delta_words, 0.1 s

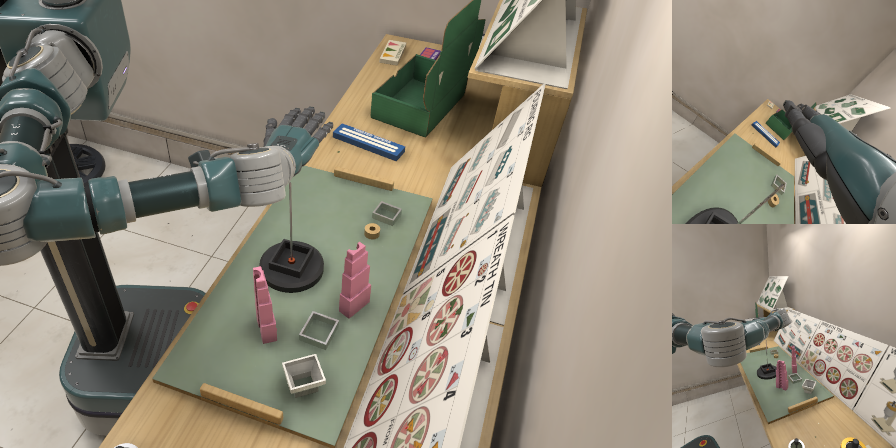R -59 657 838, 12 89 45, 23 -46 86, 30, tips 56 104 74, 26 144 97, 4 154 102, -18 145 97, -40 123 86. Base. Camera 891, 2 68 73, 100 -3 0

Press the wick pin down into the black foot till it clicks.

R down 34 near 1 tipaway 1 close 1t500500500i500500500m500500500r500500500l500500500 B500500500
